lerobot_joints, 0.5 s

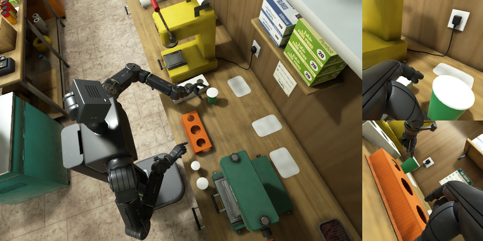R joints -18 37 -46 130 -42 -37 43, 335 -59 76, 55 10 -83, 67 55 50, 59, tips 13 -9 104, 13 88 104, 5 36 62, -9 34 56, -18 33 50. L joints 37 53 -66 103 -6 -56 150, 585 252 112, 65 -43 -63, -56 -83 0, 81, tips 13 11 103, 20 -88 105, 6 -89 105, -8 -34 56, -18 -33 50. Torso joints 854. Base. Camera 340 -456 1257, 3 45 -89, 94 -32 -12
{"right_j1.pos": -17.6, "right_j2.pos": 37.1, "right_j3.pos": -46.3, "right_j4.pos": 130.1, "right_j5.pos": -41.7, "right_j6.pos": -36.8, "right_j7.pos": 43.0, "right_grip.pos": 73, "right_thumb_x.pos": 12.7, "right_thumb_y.pos": -9.0, "right_thumb_z.pos": 103.7, "right_index_x.pos": 12.7, "right_index_y.pos": 88.3, "right_index_z.pos": 104.1, "right_middle_x.pos": 5.5, "right_middle_y.pos": 36.2, "right_middle_z.pos": 61.8, "right_ring_x.pos": -8.7, "right_ring_y.pos": 34.0, "right_ring_z.pos": 55.7, "right_little_x.pos": -18.4, "right_little_y.pos": 33.3, "right_little_z.pos": 49.7, "left_j1.pos": 36.8, "left_j2.pos": 53.3, "left_j3.pos": -66.3, "left_j4.pos": 103.2, "left_j5.pos": -6.5, "left_j6.pos": -55.7, "left_j7.pos": 149.6, "left_grip.pos": 100, "left_thumb_x.pos": 12.5, "left_thumb_y.pos": 10.5, "left_thumb_z.pos": 103.2, "left_index_x.pos": 19.6, "left_index_y.pos": -87.8, "left_index_z.pos": 104.8, "left_middle_x.pos": 5.6, "left_middle_y.pos": -89.2, "left_middle_z.pos": 105.5, "left_ring_x.pos": -8.1, "left_ring_y.pos": -33.8, "left_ring_z.pos": 55.6, "left_little_x.pos": -18.0, "left_little_y.pos": -32.9, "left_little_z.pos": 50.1, "t1.pos": 853.9, "forward.pos": 0.0, "left.pos": 0.0, "turn_left.pos": 0.0}

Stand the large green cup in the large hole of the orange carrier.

{"right_j1.pos": -35.1, "right_j2.pos": 29.4, "right_j3.pos": -29.2, "right_j4.pos": 131.4, "right_j5.pos": -54.7, "right_j6.pos": -26.9, "right_j7.pos": 66.8, "right_grip.pos": 73, "right_thumb_x.pos": 12.7, "right_thumb_y.pos": -9.2, "right_thumb_z.pos": 104.0, "right_index_x.pos": 12.7, "right_index_y.pos": 88.3, "right_index_z.pos": 104.3, "right_middle_x.pos": 5.5, "right_middle_y.pos": 36.5, "right_middle_z.pos": 61.3, "right_ring_x.pos": -8.7, "right_ring_y.pos": 33.9, "right_ring_z.pos": 55.4, "right_little_x.pos": -17.8, "right_little_y.pos": 33.4, "right_little_z.pos": 48.9, "left_j1.pos": 36.5, "left_j2.pos": 52.1, "left_j3.pos": -65.4, "left_j4.pos": 101.7, "left_j5.pos": -7.9, "left_j6.pos": -56.3, "left_j7.pos": 151.3, "left_grip.pos": 100, "left_thumb_x.pos": 12.6, "left_thumb_y.pos": 10.6, "left_thumb_z.pos": 103.4, "left_index_x.pos": 19.7, "left_index_y.pos": -89.4, "left_index_z.pos": 104.6, "left_middle_x.pos": 5.6, "left_middle_y.pos": -89.3, "left_middle_z.pos": 105.5, "left_ring_x.pos": -8.2, "left_ring_y.pos": -34.0, "left_ring_z.pos": 55.0, "left_little_x.pos": -17.8, "left_little_y.pos": -32.9, "left_little_z.pos": 50.5, "t1.pos": 853.9, "forward.pos": -0.2, "left.pos": -0.2, "turn_left.pos": 0.0}
